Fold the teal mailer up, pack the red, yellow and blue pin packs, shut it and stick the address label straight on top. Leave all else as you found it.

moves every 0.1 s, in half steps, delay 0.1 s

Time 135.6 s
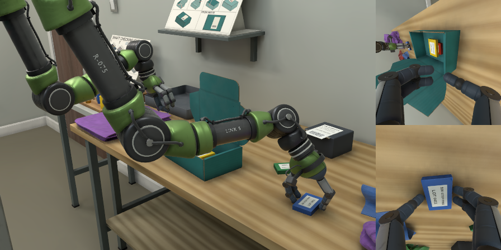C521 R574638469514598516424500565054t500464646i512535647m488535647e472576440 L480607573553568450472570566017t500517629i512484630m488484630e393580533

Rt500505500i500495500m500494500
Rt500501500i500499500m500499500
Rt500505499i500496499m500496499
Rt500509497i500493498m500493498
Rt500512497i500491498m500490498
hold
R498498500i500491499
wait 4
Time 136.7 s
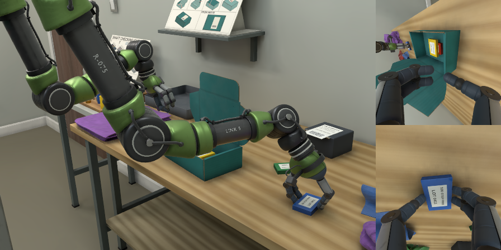C521 R574638469514598516424500565047t500468645i512532647m488532647e472576440 L480607573553568450472570566017t500517629i512484630m488484630e393580533

hold
R498498502
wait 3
R498470498
R492444503
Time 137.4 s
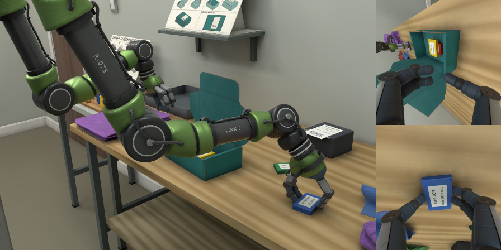C521 R574638469514598516424500565047t500468645i512532647m488532647e472576440 L480607573553568450472570566017t500517629i512484630m488484630e393580533

R468436528500502500500
R439446558
R419458579502504502500
R412462587502506502500
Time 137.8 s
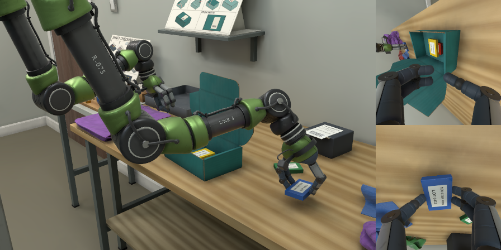C521 R568629475514598516425500566047t500468645i512532647m488532647e469577441 L480607572553568450472570566017t500517629i512484630m488484630e393580533

R410464589502506502500
R412464589503506504500
R412466589503506504500
R413466591505506503500
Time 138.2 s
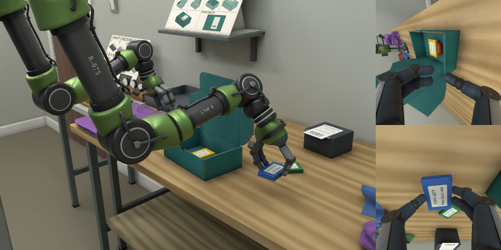C521 R553623490514598517427498569047t500468645i512532647m488532647e462579443 L480607573553568450472570566017t500517629i512484630m488484630e393580533

R411468591505506503500
R411470591505508505500
R411472591505508505500
R413474593505508505500
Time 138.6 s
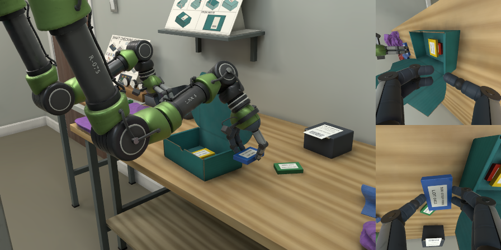C521 R537618506513597519431495572047t500468645i512532647m488532647e459579447 L480607573553568450472570566017t500517629i512484630m488484630e393580533

R413480593505508505500
R413484593505510505500
R411490593505510507500
R411492595505510507500
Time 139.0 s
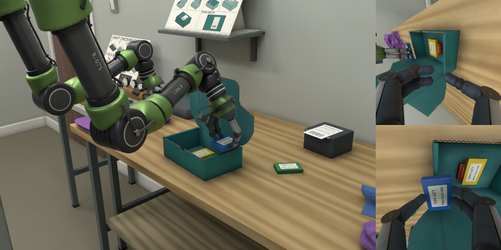C521 R520615525511597521436491576047t500468645i512532647m488532647e457577455 L480607573553568450472570566017t500517629i512484630m488484630e393580533

R411498595505510507500
R416502590505508505500
R442502561505506503500
hold
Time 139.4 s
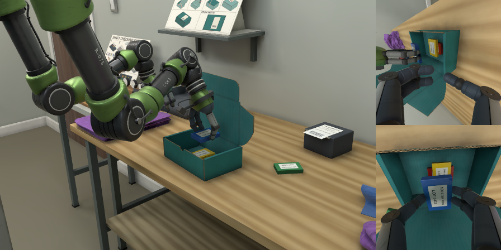C521 R508615539510597522440488579047t500468645i512532647m488532647e456575462 L480607573553568450472570566017t500517629i512484630m488484630e393580533

R491498506
hold
hold
hold
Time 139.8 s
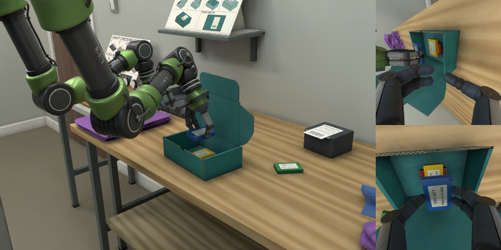C521 R505615541509597523440487579047t500468645i512532647m488532647e455574464 L480607573553568450472570566017t500517629i512484630m488484630e393580533

hold
hold
hold
R499498496
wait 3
R498526500491502494500
R498554500482504489500
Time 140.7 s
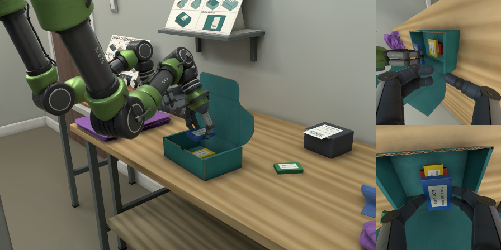C521 R506615541509597523440487579047t500468645i512532647m488532647e455574464 L480607573553568450472570566017t500517629i512484630m488484630e393580533

R496566503481506487500
R496558501486504490500
R498540500493502493500
R499528496
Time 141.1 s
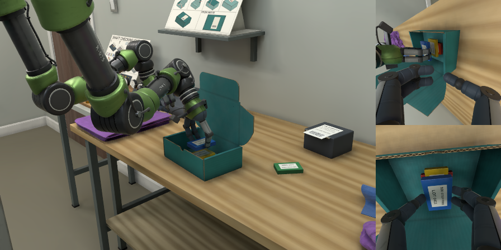C521 R505626542516598513442499582047t500468645i512532647m488532647e455572468 L480607573553568450472570565017t500517629i512484630m488484630e393580533

R499518496
R499516496
hold
hold
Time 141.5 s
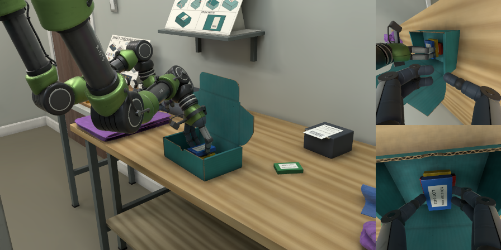C521 R505630541517598512442500582047t500468645i512532647m488532647e455572468 L480607573553568450472570566017t500517629i512484630m488484630e393580533

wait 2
R498498498t500505499i500495499m500495499
Rt500499500i500499500m500499500
Rt500498500i500502500m500502500
Rt500498500i500503500m500503500
Rt500497500i500504500m500504500
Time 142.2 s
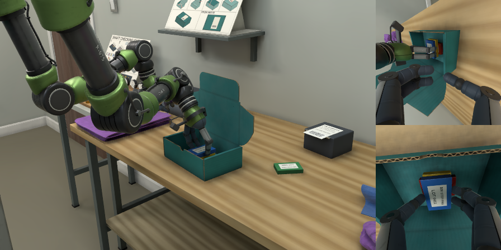C521 R505630541517598512442500582050t500466645i512533647m488533647e455572468 L480607573553568450472570566017t500517629i512484630m488484630e393580533

Rt500492500i500508500m500508500
hold
hold
hold
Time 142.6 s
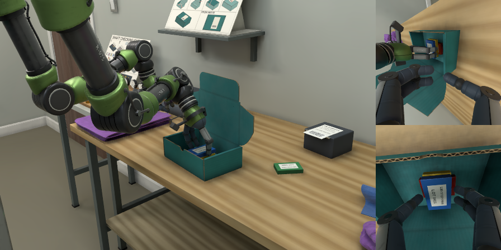C521 R505630541517598512442500582065t500459645i512540647m488540647e455572468 L480607573553568450472570565017t500517629i512484630m488484630e393580533

hold
Rm500501500
R500498498
R500484498502500502500
R501458496507498505500
R501438496512498508500
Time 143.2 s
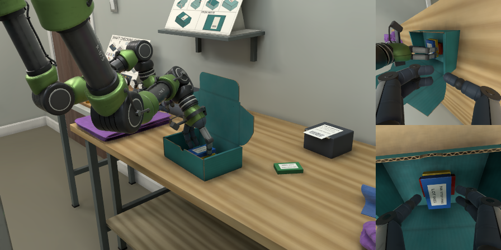C521 R505629542516598513442499581067t500458645i512541647m488542647e455572468 L480607573553568450472570565017t500517629i512484630m488484630e393580533

R501426494514496510500
R501438494514496510500
R501460496
hold
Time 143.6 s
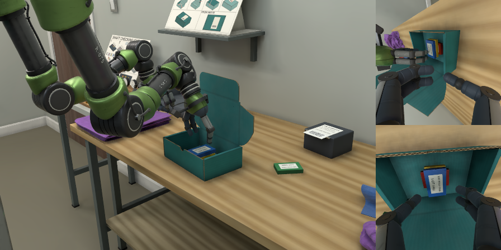C521 R505618541511597521441490580067t500458645i512541647m488542647e455573465 L480607573553568450472570565017t500517629i512484630m488484630e393580533

hold
hold
Rt500499500i500501500
Rt500495502i500505501m500505501
Rt500485503i500515502m500515502
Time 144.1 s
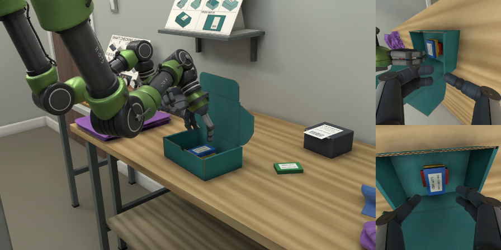C521 R506617541510597522440489580069t500456646i512543647m488543647e455574465 L480607573553568450472570565017t500517629i512484630m488484630e393580533

Rt500478502i500521501m500521501
Rt500474499i500526499m500526499
Ri500519498m500519498
Rt500490498
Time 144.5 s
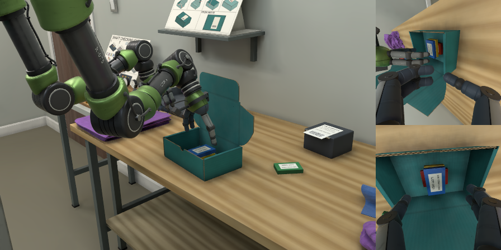C521 R506617541510597522440489580125t500428647i512570648m488570648e455574465 L480607573553568450472570566017t500517629i512484630m488484630e393580533

hold
hold
R495484497512508498500t500504500i500497500m500497500 L503500493
R495472495526514497500t500512500i500489500m500489500 L506504489
R493462493534518498500m500489499 L510506486
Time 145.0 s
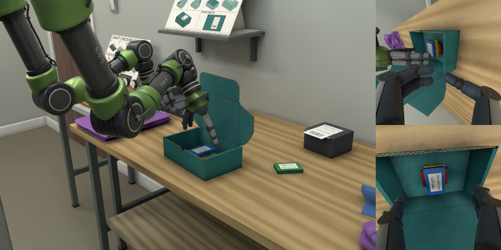C521 R506616541511597523441488580126t500426646i512573647m488573647e455574464 L480607573553568450472570565017t500517629i512484630m488484630e393580533

R495456493538520497500t500510499i500490499m500490499 L511508484
R497454494538522499500t500509499i500490499m500490499 L511508484
R499454494536522500500t500510499i500490499m500488500 L511508484
R501454494537522502500t500511500i500489500m500487500 L512508486
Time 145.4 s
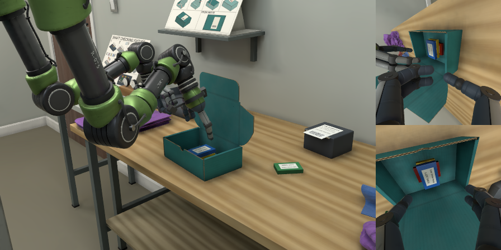C521 R505609541516590541451471582101t500440646i512558647m488559646e452577456 L482608570553568449472570566017t500517629i512484630m488484630e393580532

R501452494537522502500t500512499i500488498m500487497 L512508486
R503450493537522504500t500512494i500487494m500488492 L510508486
R503448495535524504500t500512489i500487489m500487486 L510508486
R505448495536524506500t500511488i500491490m500494493 L510508486
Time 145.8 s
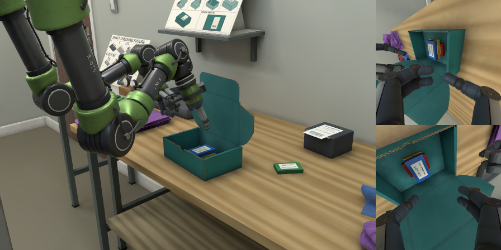C521 R505601541522579557462453579071t500455644i512543644m488542643e450579450 L484610568553568449472570565017t500517629i512484630m488484630e393580532

R507448495534524506500t500504499i500498499m500498500 L512506486
R511448494534526506500t500502497i500499497m500498496 L512506486
R513448496534526508500t500501499i500499499m500498498 L512508486
R516450497532528509500t500505497i500496498m500496498 L510508486
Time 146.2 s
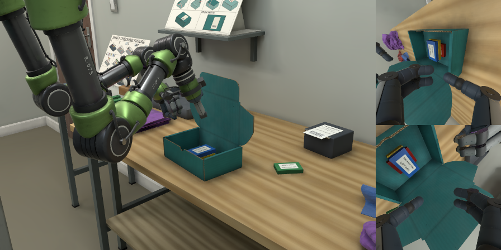C521 R507592540529567569475436573055t500464636i512536637m488535636e449580446 L486612566553568450472570565017t500517629i512484630m488484630e394580531

R516450497530528511500t500501498i500500499m500501500 L510508486
R516452499528530511500t500502499i500498499m500498499 L509508484
R518454499528530511500t500500496i500499495m500500496 L511508484
R522456500526532512500t500501500i500499500m500499500 L512508486
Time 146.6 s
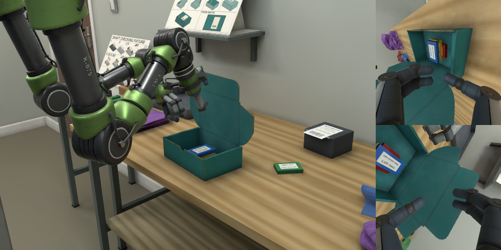C521 R510582540539554575493421561049t500467633i512533634m488532633e449581445 L488613563553568450472570566017t500517629i512484630m488484630e394580531

R527460501524532512500t500500497i500500497m500500498 L512508486
R527466505522534512500t500502499i500499500m500499499 L510508486
R528472507521536513500t500499500i500501500m500501500 L510508486
R530480509517536513500t500499499i500500499m500501499 L510506486
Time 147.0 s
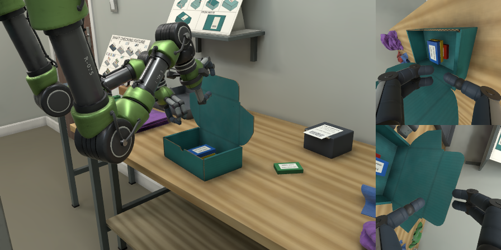C521 R515576541548547574508414550047t500468630i512532632m488531631e451580446 L490615561553568450472570566017t500517629i512484630m488484630e394580530

R530486511515538514500 L512506486
R533496512511538514500m500500499 L512508486
R533502514508540513500 L512508486
R533514516506540511500 L510508486
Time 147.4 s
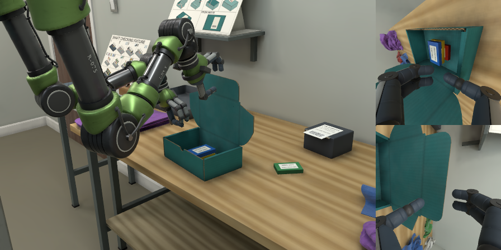C521 R521574543562546564528411537048t500467629i512532631m488532631e454578452 L492617559553568450472570566017t500517629i512484630m488484630e395580530

R532520519504538509500 L510508486
R522516512501528506500
hold
L499498496
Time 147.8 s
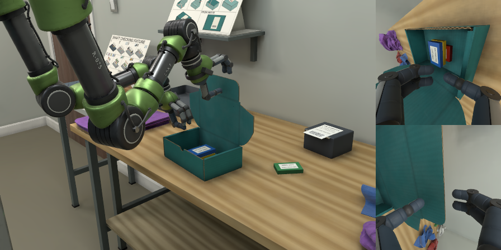C521 R527577546571548551539412528048t500467629i512532631m488532631e456576457 L494618557553568450472570565017t500517629i512484630m488484630e396580529

hold
hold
hold
R502512500 L502508500
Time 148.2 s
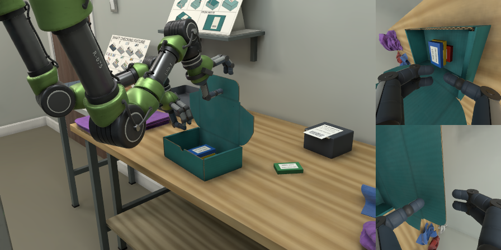C521 R527577546572548550539412528048t500467629i512532631m488532631e456576457 L494618557553568450472570566017t500517629i512484630m488484630e396580529

R502524502502500500500 L502516502
R502534502502500498500 L502522500
R502534500503500495500 L500524498
R500526498512500486500 L500516498
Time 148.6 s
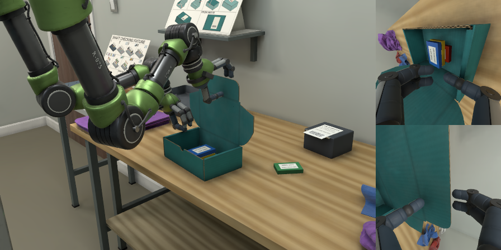C521 R528581546572547551539412527048t500467629i512532631m488532631e455577455 L495621557553568449472570565016t500517629i512484630m488484630e396580530

R495516495520500474500
R493508495524500465500
R493504493526500463500 Lt500505503
R493502493526500463500 Lt500505504
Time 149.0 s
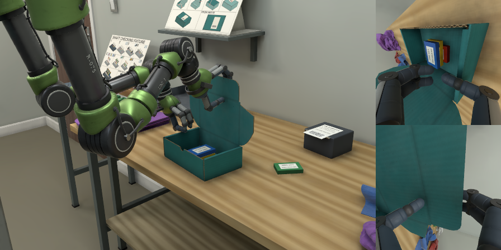C521 R527583546577534554528406519048t500467629i512532631m488532631e451580449 L495621558553568450472570566013t500514627i512484630m488484630e396580530

R490504492528498461500 Lt500506504
R490506492528498461500 Lt500507504
R490508490528500461500t500500501 Lt500507504
R490510490528500461500 Lt500508504
